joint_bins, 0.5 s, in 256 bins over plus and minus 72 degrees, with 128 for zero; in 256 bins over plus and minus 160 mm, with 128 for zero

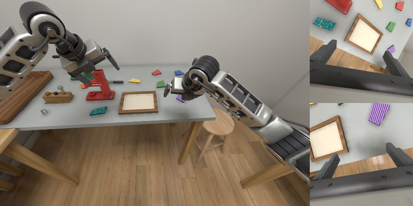R joints 51 23 -49 106 -143 94 54, 518 -76 140, 49 15 -86, 6 -99 -14, 110. L joints 61 49 -39 112 -115 97 75, 502 225 243, 47 -15 -87, 39 -85 36, 110. Torso joints 407. Base. Head 3 45. Camera 122 5 483, 71 4 -70, 6 -100 0

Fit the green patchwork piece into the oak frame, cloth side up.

128 127 128 126 128 127 128 255 145 127 120 112 118 138 150 255 129 128 128 128 128 128
